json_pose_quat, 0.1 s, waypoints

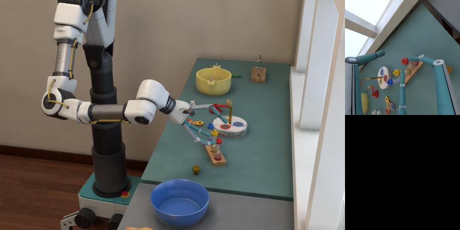R 573 -345 121, 66 39 -64, -56 -32 -76, 68, tips 0 -63 199, 25 14 200, -25 14 200. Base. Camera 813 -1704 927, -24 85 -47, 96 27 -1
{"arm": {"position": [0.573, -0.345, 0.121], "rotation": [0.366, -0.786, 0.452, -0.210], "gripper": 0.068, "thumb": [0.000, -0.063, 0.199], "index": [0.025, 0.014, 0.200], "middle": [-0.025, 0.014, 0.200]}, "base": [0.000, 0.000, 0.000]}

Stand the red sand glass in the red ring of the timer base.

{"arm": {"position": [0.590, -0.335, 0.103], "rotation": [0.365, -0.787, 0.451, -0.211], "gripper": 0.067, "thumb": [0.000, -0.063, 0.200], "index": [0.025, 0.014, 0.199], "middle": [-0.025, 0.014, 0.199]}}
